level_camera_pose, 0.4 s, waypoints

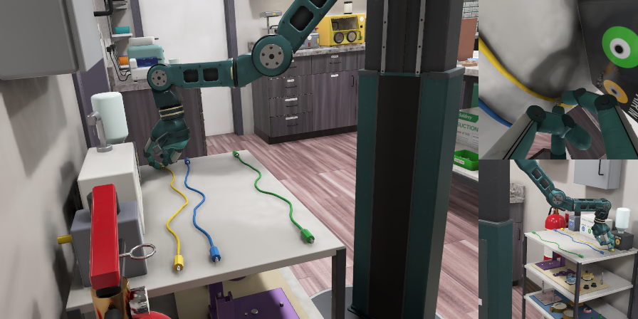R -230 339 970, -37 87 33, -64 -50 58, 21, tips 0 29 104, 12 7 148, -12 7 148. Base. Camera 350, -2 33 94, 100 7 0
R443585493463587533436450558021t500500500i500500500m500500500 B500500500

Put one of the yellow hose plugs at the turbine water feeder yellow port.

R444580492457587525425450543007i485492490m514491491
